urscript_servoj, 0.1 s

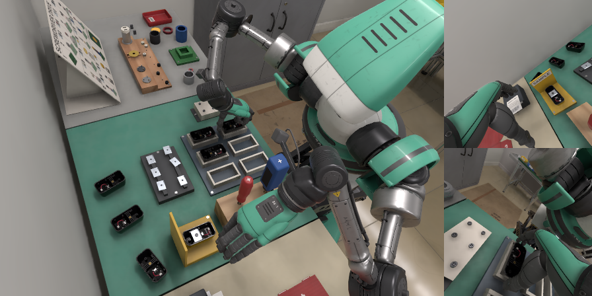R joints 137 60 -111 122 134 -103 -119, 366 -204 827, 0 1 -100, -100 -1 0, 87, tips 14 -4 124, 24 97 126, 6 98 125, -10 43 56, -22 41 52. L joints 98 40 -34 110 58 -117 44, 570 189 1003, 0 1 -100, -100 -1 0, 96, tips 15 12 123, 21 -106 124, 4 -106 125, -13 -107 122, -28 -104 102. Torso joints 90. Base. Camera 775 337 1584, -35 -49 -80, -89 45 11
servoj([2.3934, 1.0412, -1.9340, 2.1371, 2.3445, -1.7960, -2.0713]) # right
rq_move(25) # right
set_thumb([0.014, -0.004, 0.124]) # right
set_index([0.024, 0.097, 0.126]) # right
set_middle([0.006, 0.098, 0.125]) # right
set_ring([-0.010, 0.043, 0.056]) # right
set_little([-0.022, 0.041, 0.052]) # right
servoj([1.7190, 0.6904, -0.6013, 1.9203, 1.0144, -2.0359, 0.7702]) # left
rq_move(0) # left
set_thumb([0.015, 0.012, 0.123]) # left
set_index([0.021, -0.106, 0.124]) # left
set_middle([0.004, -0.106, 0.125]) # left
set_ring([-0.013, -0.107, 0.122]) # left
set_little([-0.028, -0.104, 0.102]) # left
set_torso([0.090])
set_base([0.000, 0.000, 0.0000])

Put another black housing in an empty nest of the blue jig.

rq_move(11) # right
set_thumb([0.015, -0.007, 0.124]) # right
set_index([0.024, 0.100, 0.126]) # right
set_middle([0.006, 0.101, 0.125]) # right
set_ring([-0.010, 0.041, 0.061]) # right
set_little([-0.021, 0.039, 0.055]) # right
set_base([0.000, 0.000, -0.0002])
